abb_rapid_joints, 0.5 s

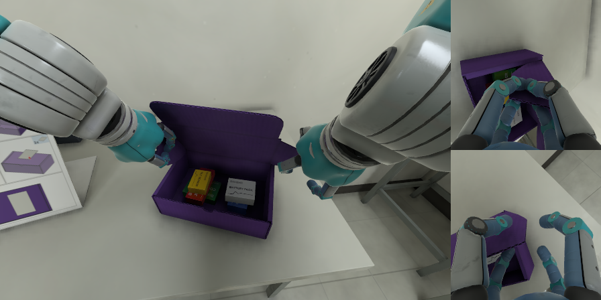R joints 99 26 -128 128 40 -70 -43, 365 -164 153, 52 -13 -85, -86 -10 -51, 50, tips 0 -32 123, 31 0 123, 0 31 123, -31 0 123. L joints 81 39 -109 118 30 -62 -31, 425 111 148, 52 -14 -84, 77 49 40, 1, tips 0 6 123, 6 0 123, 0 -9 122, -9 0 123. Torso joints 583. Base. Head -3 42. Camera 159 -4 384, 74 -4 -67, -5 -100 0
T_ROB_R: MoveAbsJ [98.6,26.1,-128.1,127.5,40.1,-70.2,-42.8], vmax, fine, tool0;
T_ROB_R: g_MoveTo 49.6;
T_ROB_R: Set_thumb [0.0,-31.6,123.3];
T_ROB_R: Set_index [31.4,0.0,122.9];
T_ROB_R: Set_middle [0.0,31.4,123.0];
T_ROB_R: Set_ring [-31.3,0.0,122.9];
T_ROB_L: MoveAbsJ [81.4,38.7,-109.4,118.2,29.8,-61.7,-30.8], vmax, fine, tool0;
T_ROB_L: g_MoveTo 0.9;
T_ROB_L: Set_thumb [0.0,5.8,123.0];
T_ROB_L: Set_index [6.4,0.0,123.0];
T_ROB_L: Set_middle [0.0,-8.5,121.9];
T_ROB_L: Set_ring [-9.3,0.0,122.5];
Set_torso [583.2];
Set_base [0.0,0.0,0.0];
Set_head [-3.0,41.9];

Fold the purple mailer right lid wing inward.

T_ROB_R: MoveAbsJ [102.7,23.8,-128.5,124.8,45.5,-65.9,-52.9], vmax, fine, tool0;
T_ROB_R: g_MoveTo 30.7;
T_ROB_R: Set_thumb [0.0,-25.6,122.9];
T_ROB_R: Set_index [24.8,0.0,122.6];
T_ROB_R: Set_middle [0.0,24.6,122.7];
T_ROB_R: Set_ring [-24.7,0.0,122.5];
T_ROB_L: MoveAbsJ [81.3,38.7,-109.3,118.0,29.9,-61.8,-30.8], vmax, fine, tool0;
T_ROB_L: g_MoveTo 0.0;
T_ROB_L: Set_thumb [0.0,-14.1,108.5];
T_ROB_L: Set_index [-20.6,3.0,102.0];
T_ROB_L: Set_middle [1.0,14.5,104.9];
T_ROB_L: Set_ring [16.7,3.0,102.5];
Set_base [0.1,0.0,0.0];
Set_head [-3.1,41.9];
